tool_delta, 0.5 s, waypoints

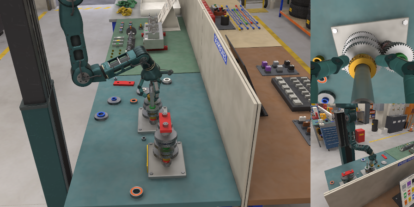R -43 780 1435, 0 100 0, -58 0 -81, 52, tips 0 -34 152, 30 17 153, -30 17 152. Base. Camera 914, -2 50 87, 100 4 0

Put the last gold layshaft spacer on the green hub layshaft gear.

R493460480505506492485t500504500i494497500m505497500 B500500500
